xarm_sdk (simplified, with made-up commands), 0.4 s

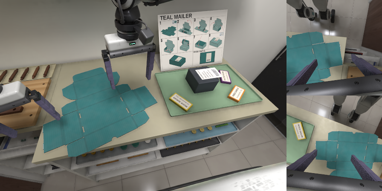R 492 -43 1022, -1 4 -100, -20 98 4, 128. L 423 307 943, 1 -5 -100, -25 97 -5, 128. Base. Head -12 50. Camera 145 -16 1344, 63 -13 -77, -21 -98 0
right.set_servo_cartesian([491.6, -43.2, 1021.8, 177.5, -0.3, -168.5])
right.set_gripper_position(850)
left.set_servo_cartesian([422.5, 307.3, 943.3, -177.2, 0.2, -165.3])
left.set_gripper_position(850)
base.move(0.0, 0.0, 0.0)
head.move(-11.9, 50.0)

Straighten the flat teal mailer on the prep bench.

right.set_servo_cartesian([538.9, -86.0, 929.7, 177.1, 0.2, -164.1])
left.set_servo_cartesian([431.9, 292.6, 920.3, -176.7, 0.1, -163.7])
head.move(-11.8, 50.0)
